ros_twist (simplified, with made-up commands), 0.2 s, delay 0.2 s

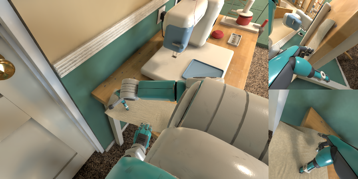R 298 -287 764, -11 5 -99, 90 -42 -12, 57, tips 4 -8 81, 16 90 70, 4 29 49, -7 26 44, -14 26 39. L 140 -229 754, 10 -37 -92, -24 89 -39, 63, tips 10 8 81, 14 -68 82, 3 -70 83, -8 -70 80, -19 -69 68. Head -55 52. Camera 79 -63 1253, 35 -50 -79, -82 -57 0

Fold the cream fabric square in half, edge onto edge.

right_twist: {linear: {x: 0.002, y: 0.000, z: 0.057}, angular: {x: 0.08, y: 0.16, z: 0.04}}
right_gripper: {position: 0.055}
right_thumb: {thumb_x: 0.000, thumb_y: 0.000, thumb_z: 0.000}
right_index: {index_x: 0.000, index_y: 0.000, index_z: 0.000}
right_middle: {middle_x: 0.000, middle_y: 0.000, middle_z: 0.000}
right_ring: {ring_x: 0.000, ring_y: 0.000, ring_z: 0.000}
right_little: {little_x: 0.000, little_y: 0.000, little_z: 0.000}
left_twist: {linear: {x: 0.000, y: 0.000, z: 0.000}, angular: {x: 0.00, y: 0.00, z: 0.00}}
left_gripper: {position: 0.052}
left_thumb: {thumb_x: 0.000, thumb_y: 0.000, thumb_z: 0.000}
left_index: {index_x: 0.000, index_y: 0.000, index_z: 0.000}
left_middle: {middle_x: 0.000, middle_y: 0.000, middle_z: 0.000}
left_ring: {ring_x: 0.000, ring_y: 0.000, ring_z: 0.000}
left_little: {little_x: 0.000, little_y: 0.000, little_z: 0.000}
head: {pan: 0.00, tilt: 0.00}
